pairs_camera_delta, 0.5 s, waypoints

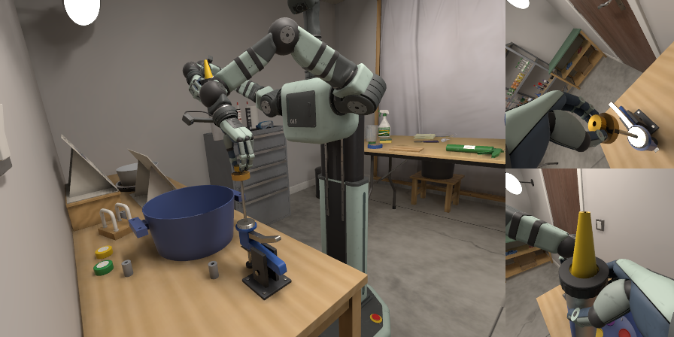R -141 -255 872, 76 63 -17, -42 27 -87, 46, tips 12 9 104, 17 67 105, 3 68 105, -11 64 102. L -32 -7 617, 11 96 24, -64 -12 76, 20, tips 14 -23 105, 20 -56 105, 5 -56 106, -8 -36 47. Base. Camera 433, -10 -97 -24

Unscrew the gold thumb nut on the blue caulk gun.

R: position x=+0 y=-1 z=+0 rotation rx=-0.1 ry=-0.7 rz=+0.0 grip=-15 thumb thumb_x=+2 thumb_y=+23 thumb_z=-4 index index_x=+0 index_y=-11 index_z=-1 middle middle_x=+0 middle_y=-8 middle_z=-2 ring ring_x=+0 ring_y=-3 ring_z=-1 | L: position x=-1 y=-1 z=+0 rotation rx=+1.9 ry=+18.4 rz=+4.4 grip=+4 thumb thumb_x=+0 thumb_y=+2 thumb_z=+0 index index_x=+0 index_y=-2 index_z=+0 middle middle_x=+0 middle_y=-2 middle_z=+0 ring ring_x=+0 ring_y=+0 ring_z=+0 | base forward=+0 left=+0 turn_left=+0.0
